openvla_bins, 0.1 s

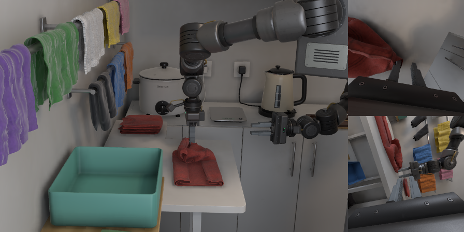R 297 48 1752, -99 3 -15, 2 -95 -30, 20. L 67 89 1789, 0 95 30, -3 -30 95, 27. Base. Camera 645, 1 -95 -30

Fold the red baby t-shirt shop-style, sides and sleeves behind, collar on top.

128 128 128 128 128 128 45 127 116 123 129 128 129 76 128 128 128
